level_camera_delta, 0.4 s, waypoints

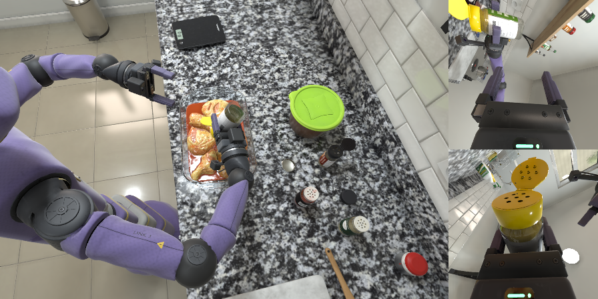R 9 588 348, -22 0 98, -90 -38 -20, 53. L -128 500 378, 92 0 -38, 13 -94 32, 68. Camera 828, 1 92 40, 100 -1 0

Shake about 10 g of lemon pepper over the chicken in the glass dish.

R494491506500500500490 L499500500
